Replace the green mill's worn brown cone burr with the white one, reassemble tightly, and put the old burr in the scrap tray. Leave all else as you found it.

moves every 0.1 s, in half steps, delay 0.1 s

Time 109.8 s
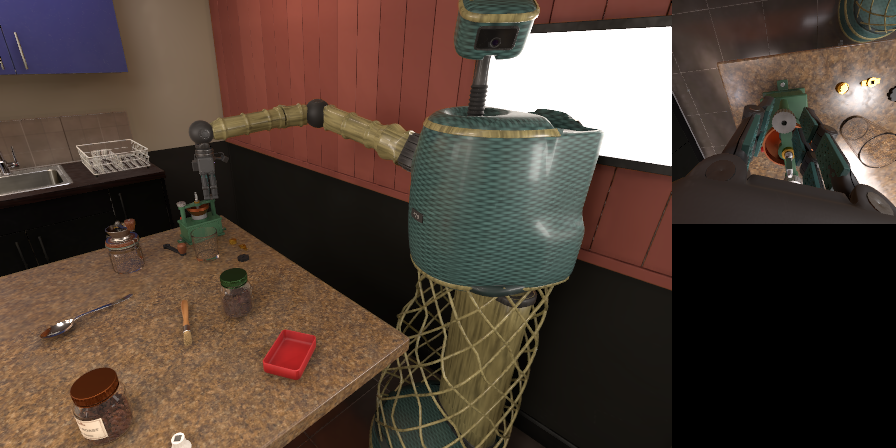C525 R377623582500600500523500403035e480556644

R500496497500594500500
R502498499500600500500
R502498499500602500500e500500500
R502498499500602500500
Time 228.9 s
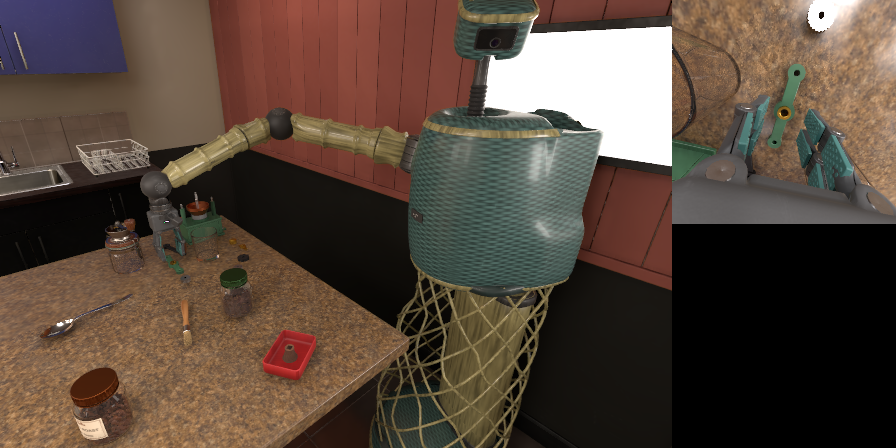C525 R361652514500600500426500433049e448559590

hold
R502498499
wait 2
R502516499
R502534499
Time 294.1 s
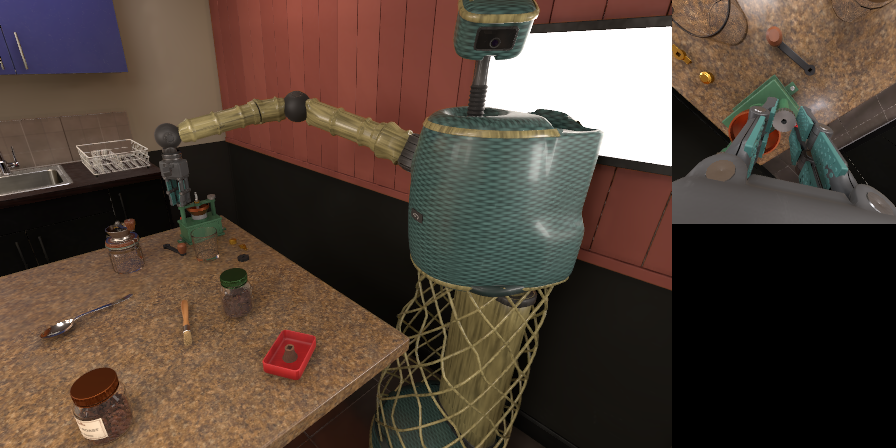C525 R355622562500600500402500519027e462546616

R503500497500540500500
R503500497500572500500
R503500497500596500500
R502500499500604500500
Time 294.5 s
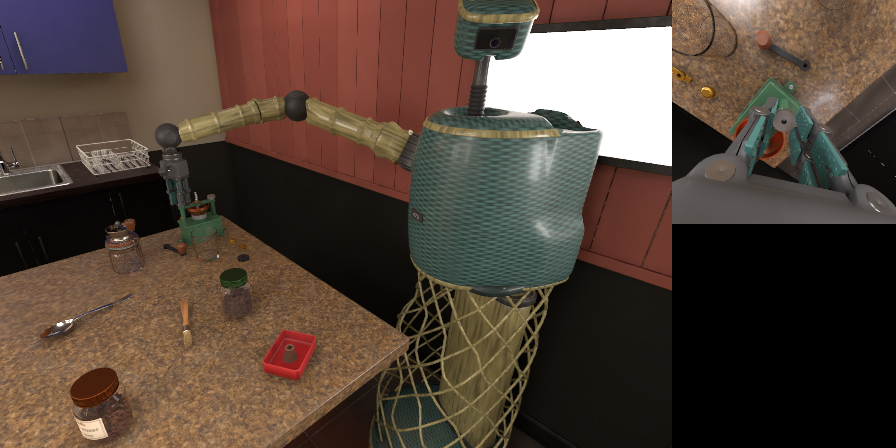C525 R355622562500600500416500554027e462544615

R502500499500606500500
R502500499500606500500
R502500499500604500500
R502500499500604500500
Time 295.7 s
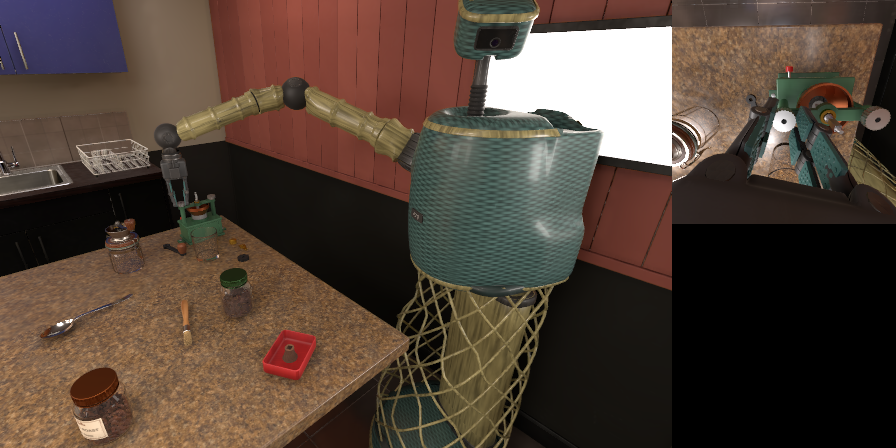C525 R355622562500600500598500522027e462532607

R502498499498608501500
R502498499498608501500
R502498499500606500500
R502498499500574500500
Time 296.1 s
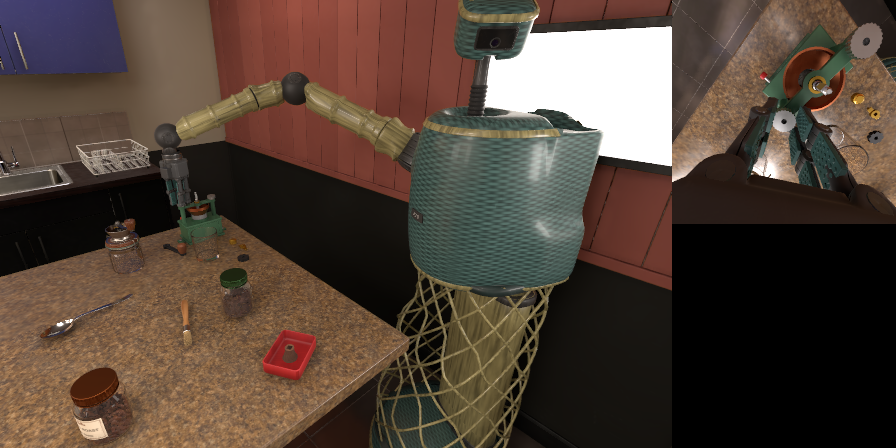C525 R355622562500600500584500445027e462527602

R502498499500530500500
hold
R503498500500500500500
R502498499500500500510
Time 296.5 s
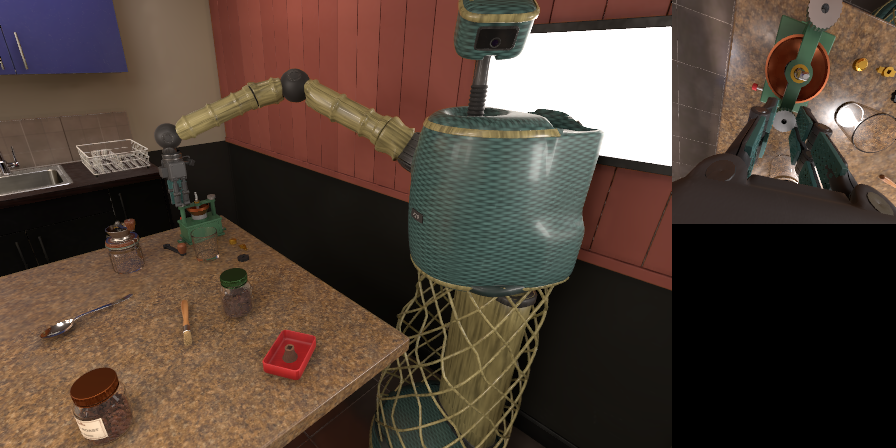C525 R355622562500600500569500427027e462526602

R503498497500502500508
hold
R502498499500492500500
R502500499500478500500
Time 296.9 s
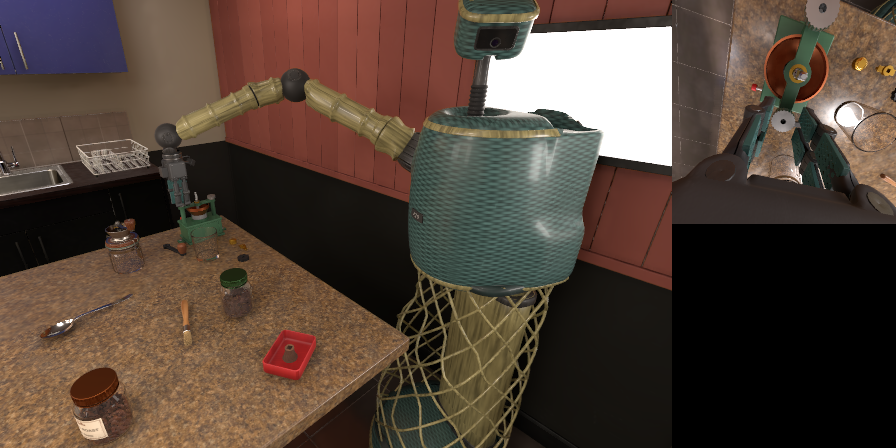C525 R355622562500600500568500427035e462526602

R502500499501448502500
R502498499501414502500
R500498500500396500500
R500500500500392500500
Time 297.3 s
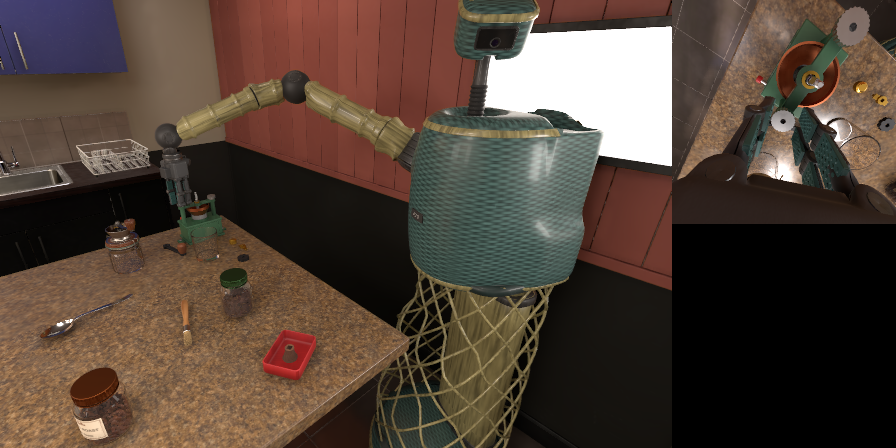C525 R355622562500600500594500467035e462530606

R502502499500390500500
R502500499500390500500
R502498499500392500500
R502498499501394502500
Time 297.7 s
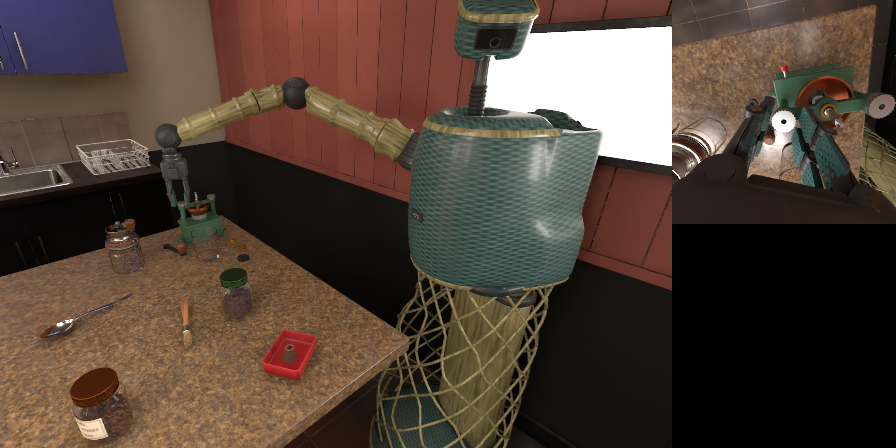C525 R355622562500600500589500546035e462535610

R502498499501396502500
R502500499500396500500
R502500499500396500500
R502498499500396500500
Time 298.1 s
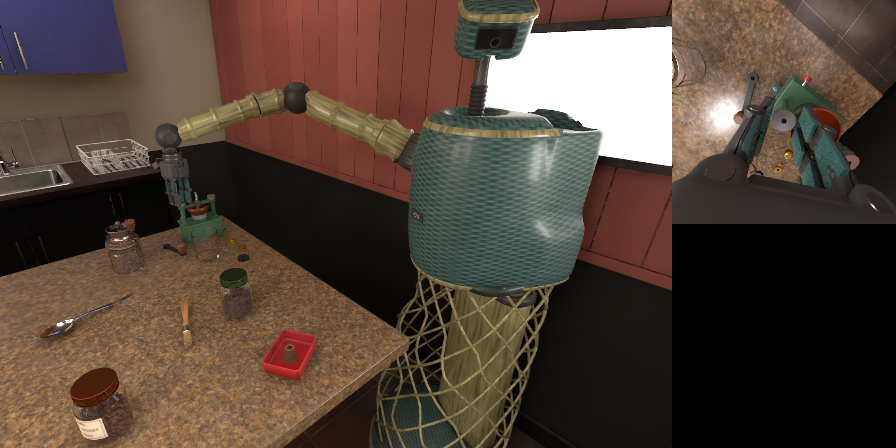C525 R355622562500600500531500595035e462539613

R502498499500396500500
R500500497500398500500
R500500497501396502500
R502500499501396502500
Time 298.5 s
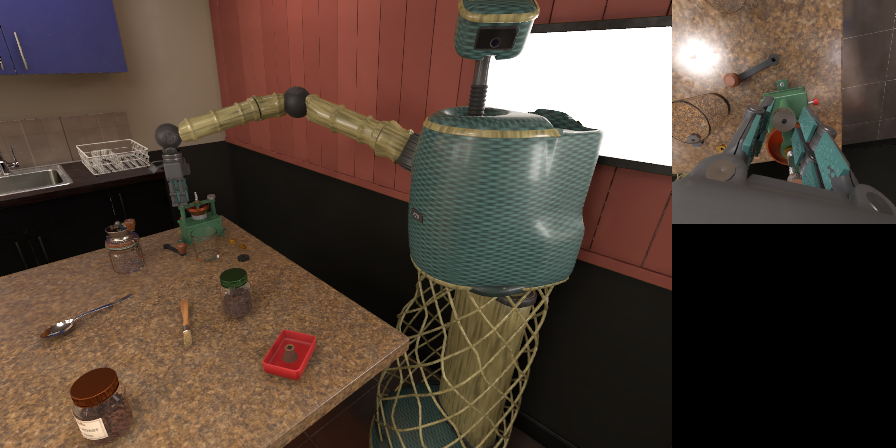C525 R355622562500600500456500590035e462543614

R502498499500396500500
R502498499500396500500
R502498499500408500465
R502500499500444500500
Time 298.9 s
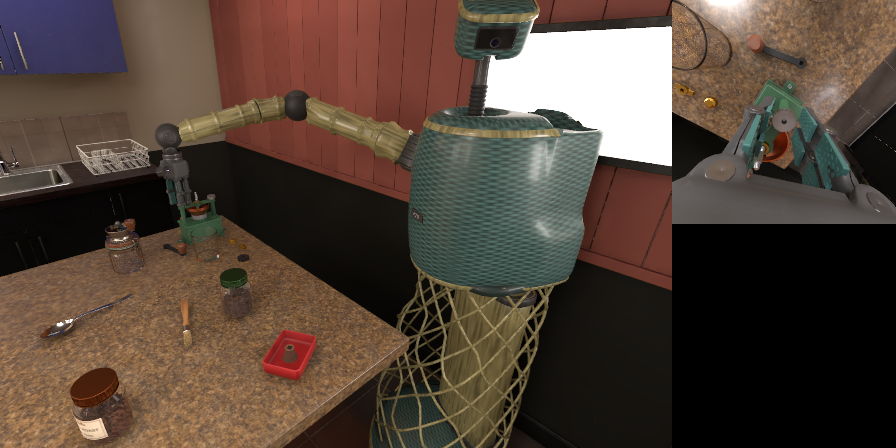C525 R355622562500600500406500534035e462546616

R502498499500484500500
R503498497500510500500
R503498497500532500500
R503498497500566500500
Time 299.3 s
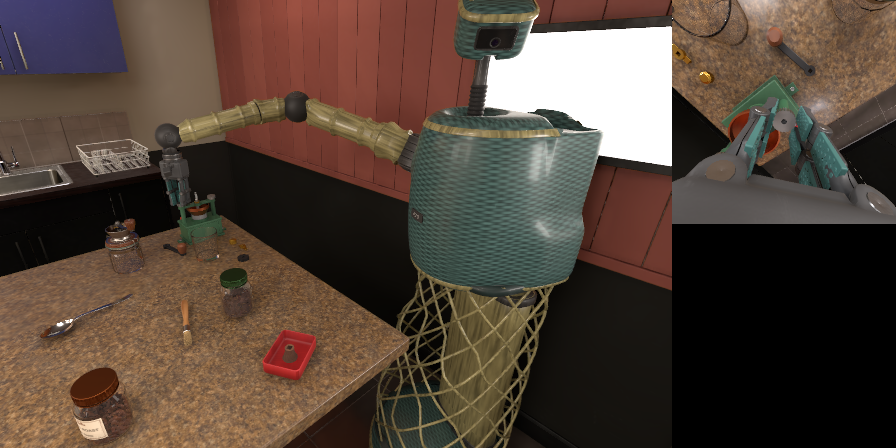C525 R355622562500600500403500525027e462546616

R503498497500594500500
R503498497500602500500
R503498497500604500500
R502498499500606500500
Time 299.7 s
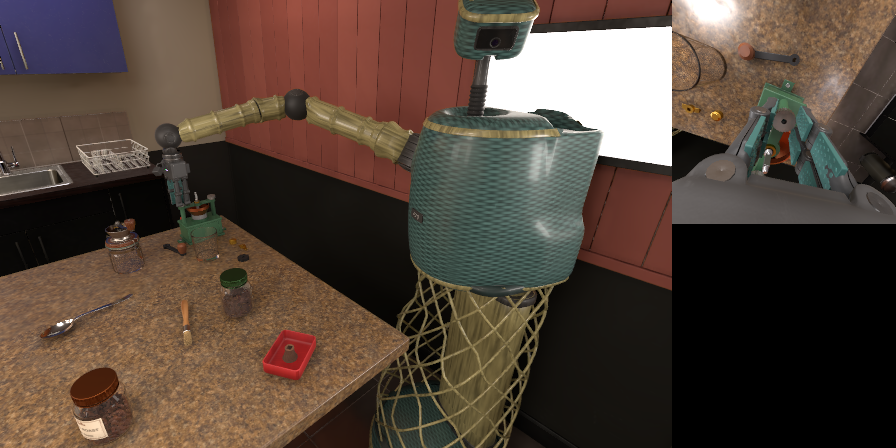C525 R355622562499600500439500579027e462543615

R502498499500606500500
R502498499499604498500
R502498499499604498500
R502498499500606500500
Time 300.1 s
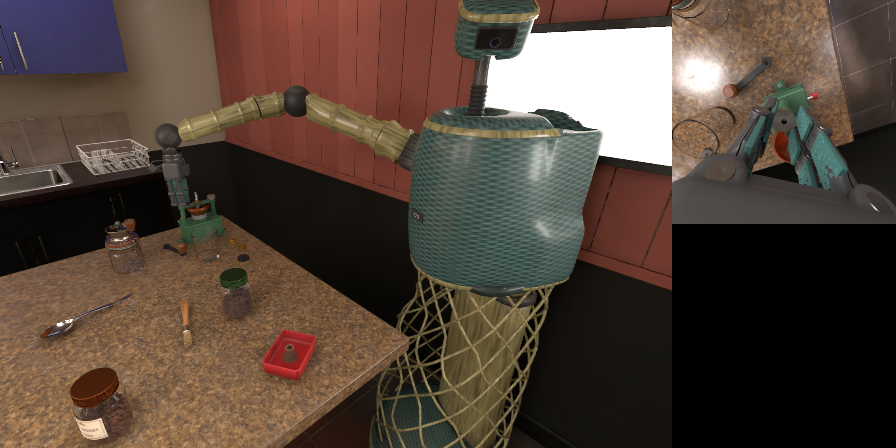C525 R355622562500600500511500599027e462540613

R502498499500608500500
R503498497500610500500
R502498499500612500500e502474483
R503498497500612500500
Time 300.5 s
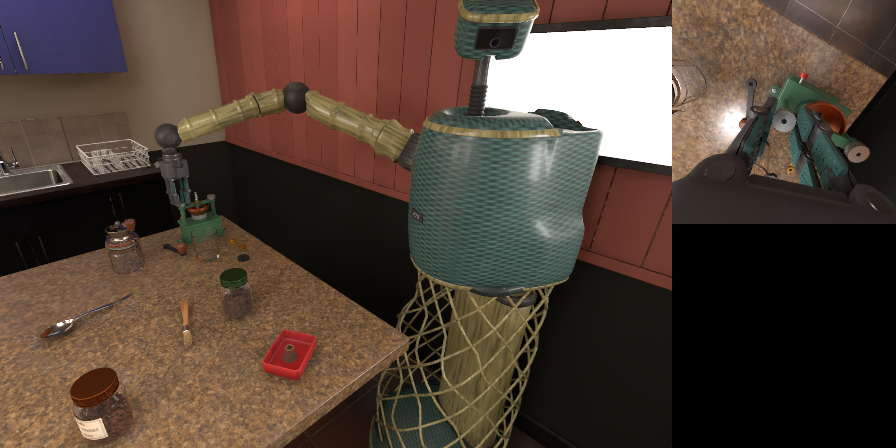C525 R355622562500600500577500564028e462535610

R503498497500616500500
R503498497500620500500
R502498499500620500500
R502498499499622498500
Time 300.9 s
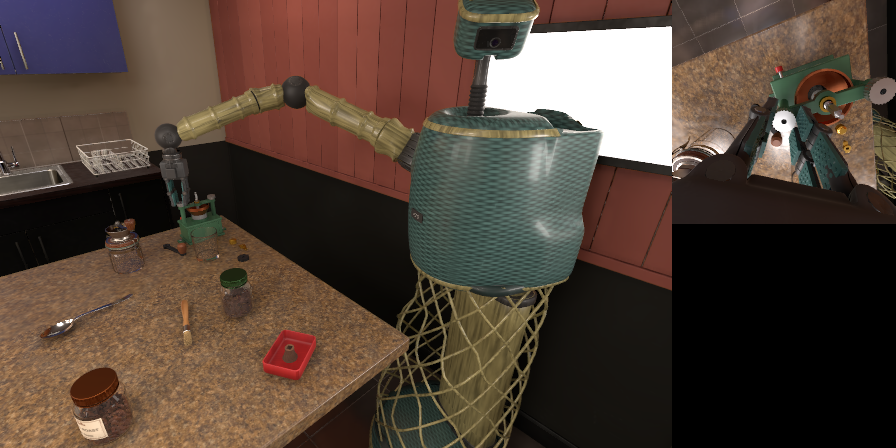C525 R355622562500600500600500492027e462531606

R502498499499622498500
R502498499500590500500
R502498499501546502500
hold
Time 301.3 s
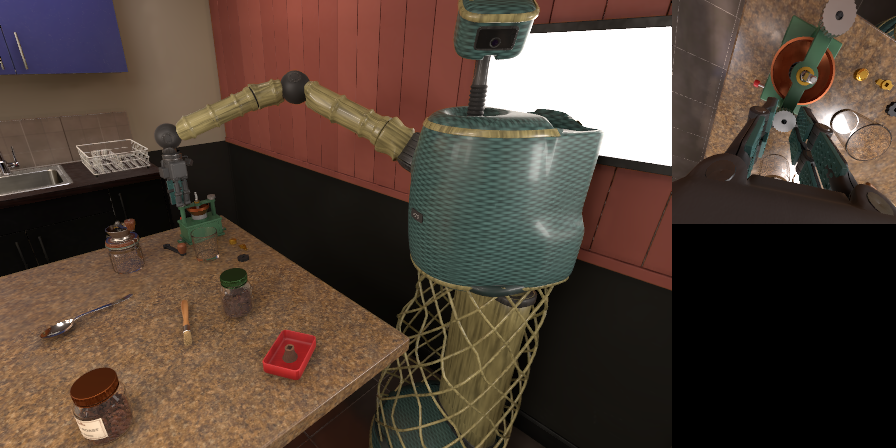C525 R355623562500600500571500430027e462527603

hold
R502498499500504500513
hold
hold
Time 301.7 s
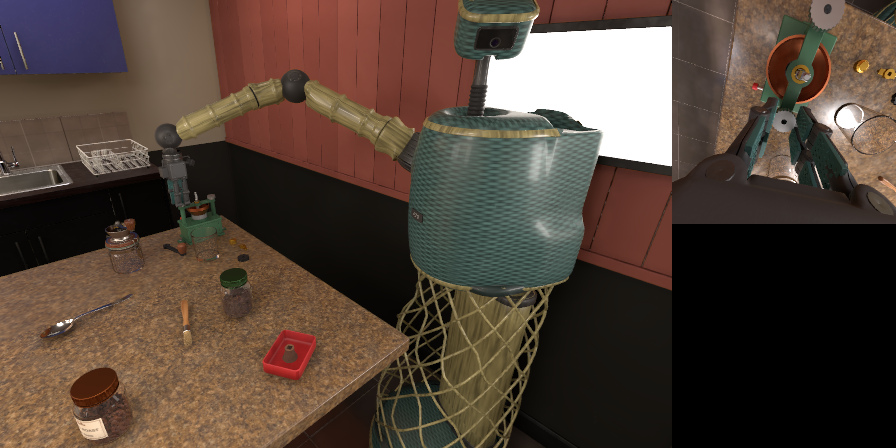C525 R355623562500600500570500428039e462527603

hold
R502494499
R502474499
R506452495500498500512
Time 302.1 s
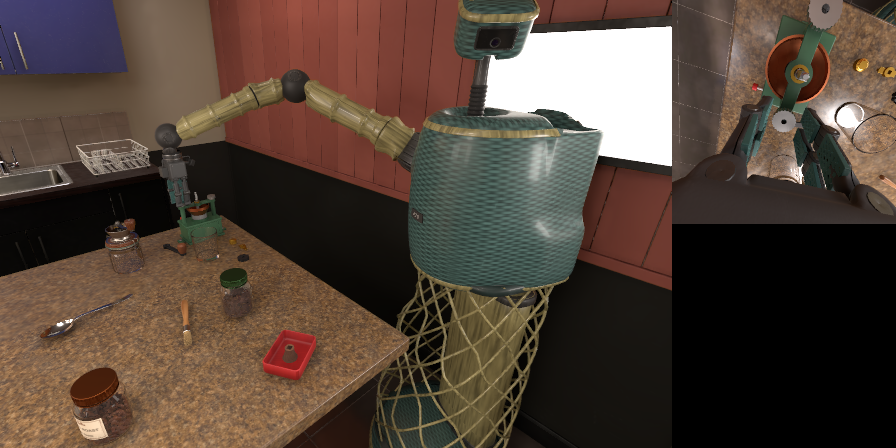C525 R355622562500600500569500428040e463526603

R518436488500484500500
R538438477500464500500
R564468461500444500500
R585502449502430499500
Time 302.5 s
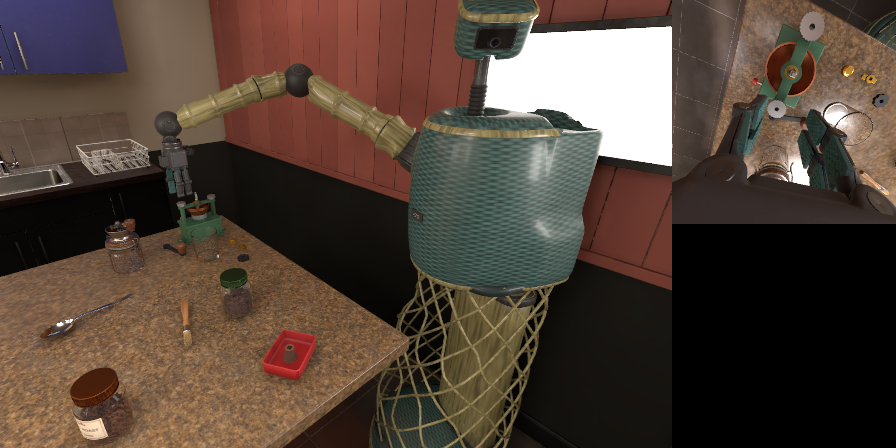C525 R360610559499600500581501441052e468520607

R593516443502424499500
R593518440500424500500
R594516439499422498500
R596516440499422498500
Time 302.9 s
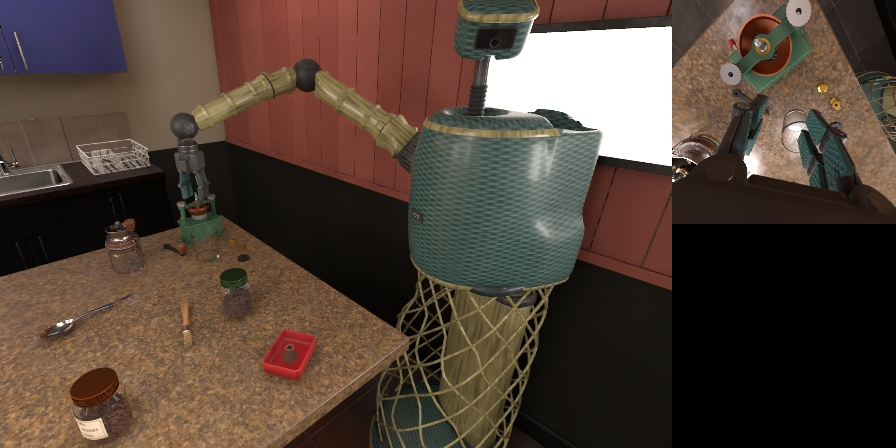C525 R380613547499600500600501494052e474518615

R594516441500424500500
R594518441502424499500
R593520443500424497500
R591526444500422497500
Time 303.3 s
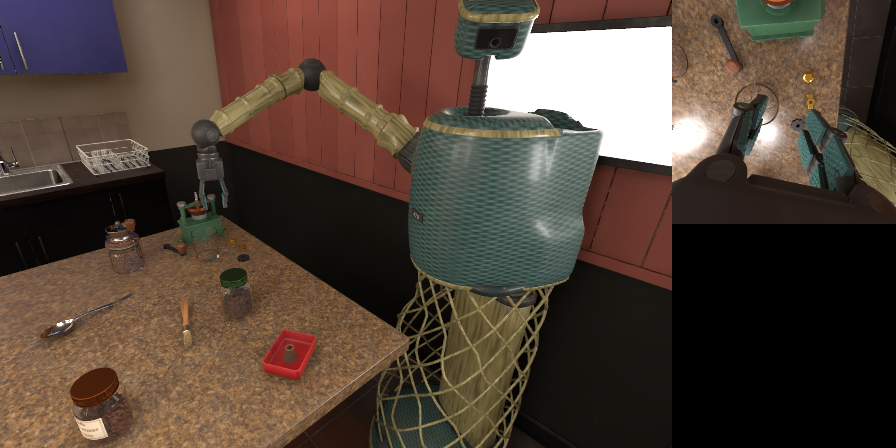C525 R400617535499600501587501549052e477518620

R576538454499424498500
R558550463499424498500
R538560477499424498500
R524564485499424498500
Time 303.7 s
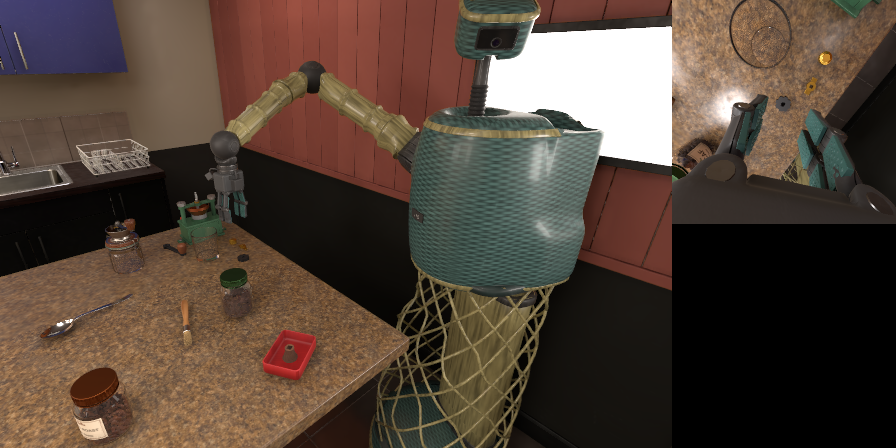C525 R415626526499600501546500589052e475523620

R514564491500424500500
R506566495500424500500
R503568497500422500500
R502564499500426500500
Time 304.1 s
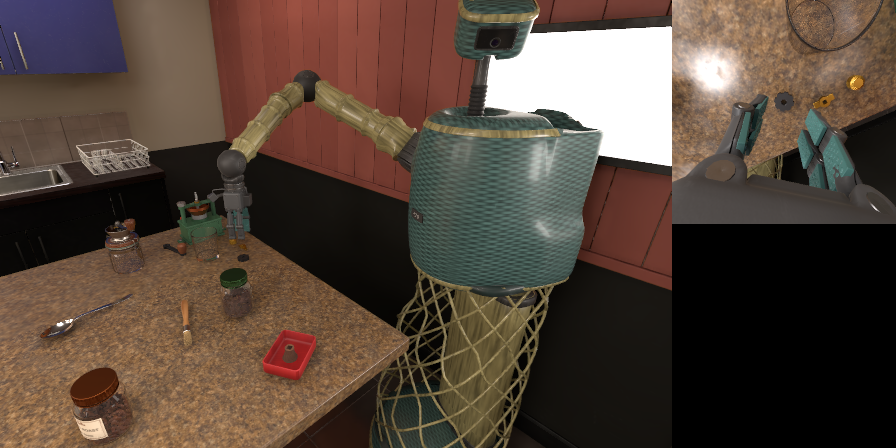C525 R418640525500600500490500600052e470531620

R500554500500442500500
R500542500500460500500
R502522499500478500500
R502506499
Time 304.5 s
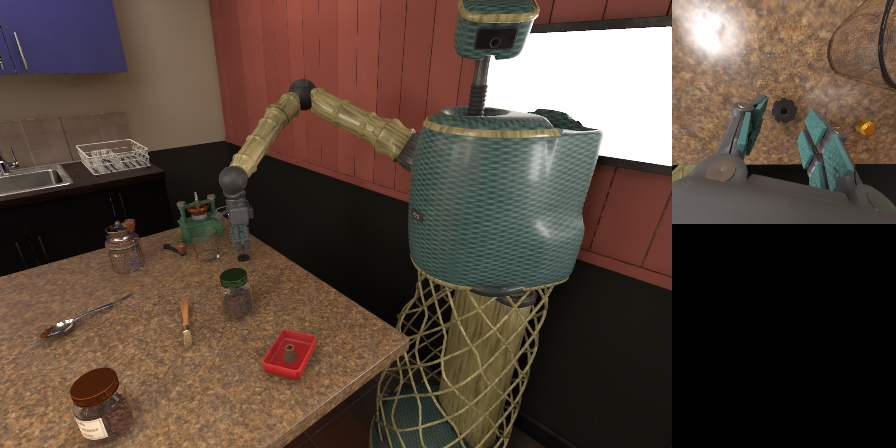C525 R418651525500600501453500588052e467536619

hold
hold
R500518500
R500536500
